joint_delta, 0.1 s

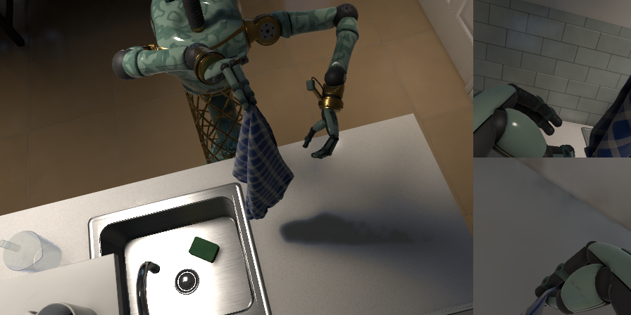R joints 139 3 84 64 25 44 -88, 500 71 1591, 94 31 -17, 16 6 99, 0, tips 9 38 104, 18 39 104, 2 43 108. L joints 41 90 139 121 73 21 -96, 446 218 1202, 36 -79 -49, -92 -37 -9, 23, tips 13 -22 104, 18 -58 105, 3 -58 105. Torso joints 836. Camera 874 36 2182, -42 -1 -91, 21 97 -11

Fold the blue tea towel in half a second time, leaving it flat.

R496500498496496496502500t507528485i497482490m503485491 L499496498498492500504501t500500500i500500500m500500500
